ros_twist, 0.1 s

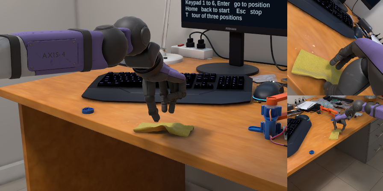R 436 34 55, 11 2 -99, 96 24 11, 36, tips 15 22 121, 24 73 123, 6 73 123, -8 32 78, -18 32 70. Camera -297 -702 368, 65 71 -26, 73 -68 -3

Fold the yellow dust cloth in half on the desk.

twist: {linear: {x: -0.030, y: -0.033, z: 0.142}, angular: {x: -0.06, y: 0.22, z: -0.01}}
gripper: {position: 0.037}
thumb: {thumb_x: 0.000, thumb_y: 0.000, thumb_z: 0.000}
index: {index_x: 0.000, index_y: 0.000, index_z: 0.000}
middle: {middle_x: 0.000, middle_y: 0.000, middle_z: 0.000}
ring: {ring_x: 0.000, ring_y: 0.000, ring_z: 0.000}
little: {little_x: 0.000, little_y: 0.000, little_z: 0.000}
